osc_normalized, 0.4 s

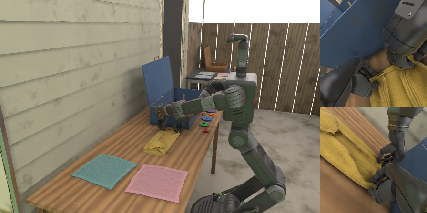R 408 -138 797, 6 0 -100, 99 9 6, 7, tips 16 40 121, 21 60 124, 4 63 124, -13 60 122, -28 62 109. L 525 -130 796, 0 5 -100, -15 99 5, 6, tips 16 -40 121, 21 -59 124, 4 -62 124, -13 -59 122, -28 -61 110. Base. Camera -62 1545 1572, 33 -89 -31, -94 -35 1

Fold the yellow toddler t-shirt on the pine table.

[0.012, -0.003, -0.005, 0.000, 0.000, 0.000, 0.94, 0.001, 0.007, 0.002, 0.000, -0.008, -0.002, 0.000, -0.008, -0.001, 0.000, -0.012, 0.000, 0.000, -0.012, 0.000, -0.001, 0.015, 0.005, 0.000, 0.000, 0.000, 0.96, 0.000, -0.007, 0.004, 0.000, 0.014, 0.000, 0.000, 0.007, 0.000, 0.000, 0.009, 0.000, 0.000, 0.000, 0.000, 0.000, 0.000, 0.000]
